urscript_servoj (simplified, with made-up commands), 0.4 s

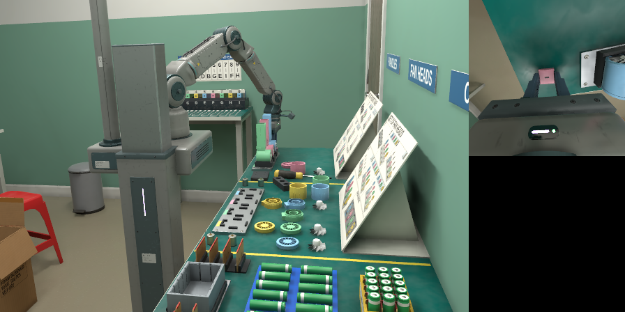R joints 26 59 -10 85 14 38 55, 554 -312 819, 0 0 -100, -99 13 0, 30. Torso joints 581. Base. Camera -1434 -548 1285, 95 20 -24, 20 -98 -4
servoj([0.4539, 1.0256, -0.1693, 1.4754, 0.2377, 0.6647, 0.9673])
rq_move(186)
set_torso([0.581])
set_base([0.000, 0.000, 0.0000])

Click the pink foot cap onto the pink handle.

servoj([0.4454, 0.9607, -0.1820, 1.4956, 0.2311, 0.7103, 0.9711])
rq_move(255)
